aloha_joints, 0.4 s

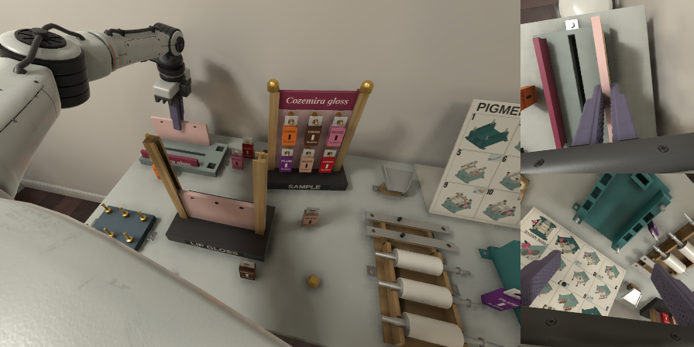R joints 105 71 -80 75 99 -97 -39, 509 -480 329, 28 19 -94, -70 71 -7, 128. L joints 90 45 -112 37 98 -79 -83, 557 560 94, -5 17 -99, 96 26 0, 10. Torso joints 389. Base. Head 28 49. Camera 139 37 555, 58 31 -75, 47 -88 0
[1.576, 0.783, -1.948, 0.641, 1.702, -1.373, -1.445, 0.07, 1.837, 1.247, -1.402, 1.316, 1.720, -1.692, -0.677, 1.00, 0.389, 0.000, 0.000, 0.000, 0.488, 0.854]

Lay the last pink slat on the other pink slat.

[1.679, 0.830, -1.988, 0.758, 1.696, -1.426, -1.391, 0.00, 1.836, 1.247, -1.402, 1.317, 1.720, -1.691, -0.677, 1.00, 0.390, 0.000, 0.000, 0.000, 0.488, 0.854]
